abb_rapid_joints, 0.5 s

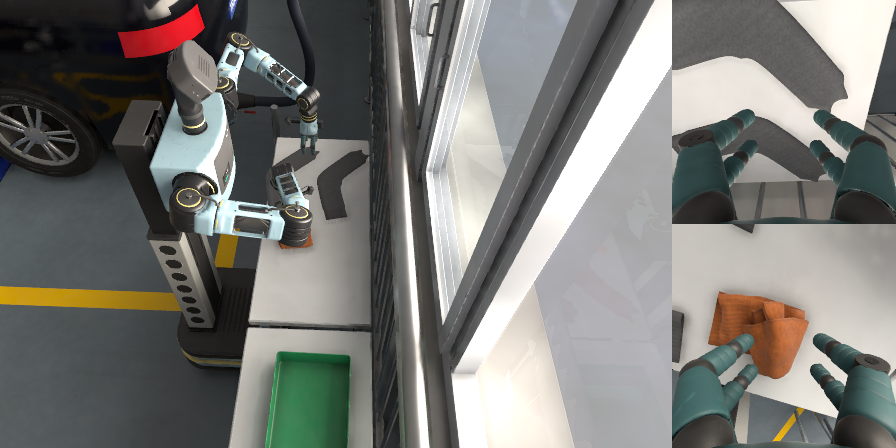R joints 78 2 -111 106 -114 84 -14, 309 30 88, 16 -15 -98, 54 -82 21, 59, tips 19 -38 131, 19 37 131, -19 37 131, -19 -37 131. L joints 90 95 -114 123 76 -70 -63, 332 395 125, 0 0 -100, 5 100 0, 58, tips 19 37 131, 19 -37 131, -19 -37 131, -19 37 131. Torso joints 730. Base. Camera 466 -1037 1462, -1 62 -79, 100 4 2
T_ROB_R: MoveAbsJ [78.1,2.4,-111.3,105.6,-114.2,83.9,-14.2], vmax, fine, tool0;
T_ROB_R: g_MoveTo 58.7;
T_ROB_R: Set_thumb [18.7,-37.9,130.8];
T_ROB_R: Set_index [18.6,37.0,130.9];
T_ROB_R: Set_middle [-18.6,37.0,130.9];
T_ROB_R: Set_ring [-18.6,-37.2,130.8];
T_ROB_L: MoveAbsJ [90.1,95.3,-114.0,123.0,76.2,-70.0,-62.6], vmax, fine, tool0;
T_ROB_L: g_MoveTo 58.3;
T_ROB_L: Set_thumb [18.5,37.4,131.3];
T_ROB_L: Set_index [18.6,-37.2,131.3];
T_ROB_L: Set_middle [-18.6,-37.0,131.1];
T_ROB_L: Set_ring [-18.6,37.0,131.3];
Set_torso [730.0];
Set_base [0.0,0.0,0.0];

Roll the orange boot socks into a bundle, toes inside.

T_ROB_R: MoveAbsJ [72.2,27.0,-106.8,111.4,-113.8,65.8,-9.0], vmax, fine, tool0;
T_ROB_R: g_MoveTo 60.4;
T_ROB_R: Set_thumb [18.6,-38.5,131.1];
T_ROB_R: Set_index [18.6,38.7,130.9];
T_ROB_R: Set_middle [-18.6,39.1,130.6];
T_ROB_R: Set_ring [-18.6,-38.4,130.8];
T_ROB_L: MoveAbsJ [90.1,95.4,-114.1,122.8,76.3,-69.9,-63.0], vmax, fine, tool0;
T_ROB_L: g_MoveTo 58.8;
T_ROB_L: Set_thumb [18.5,38.0,130.5];
T_ROB_L: Set_index [18.6,-37.1,131.3];
T_ROB_L: Set_middle [-18.6,-37.3,131.1];
T_ROB_L: Set_ring [-18.6,37.3,131.3];
Set_base [0.0,-0.1,0.0];
